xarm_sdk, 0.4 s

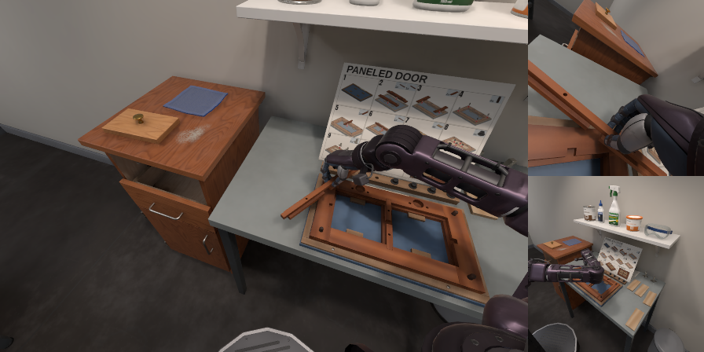R 466 -258 78, 0 0 -100, 89 45 0, 8, tips 13 29 105, 20 49 106, 5 49 105, -8 35 48, -18 34 44. Base. Camera 128 -17 514, 66 -11 -74, -17 -98 0
arm.set_servo_cartesian([466.3, -258.5, 78.5, -179.9, 0.0, 116.5])
arm.set_gripper_position(80)
arm.move_thumb(12.6, 28.9, 104.9)
arm.move_index(19.7, 48.9, 105.6)
arm.move_middle(5.1, 49.4, 105.2)
arm.move_ring(-8.0, 35.1, 48.1)
arm.move_little(-17.8, 34.0, 43.9)
base.move(0.0, 0.0, 0.0)

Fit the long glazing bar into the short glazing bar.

arm.set_servo_cartesian([402.7, -325.5, 78.8, -179.7, -0.1, 89.0])
arm.set_gripper_position(0)
arm.move_thumb(13.9, 41.9, 100.3)
arm.move_index(18.9, 42.1, 103.3)
arm.move_middle(5.2, 44.0, 102.6)
arm.move_ring(-8.9, 36.0, 47.1)
arm.move_little(-17.6, 34.5, 43.5)
base.move(0.0, 0.1, 0.0)
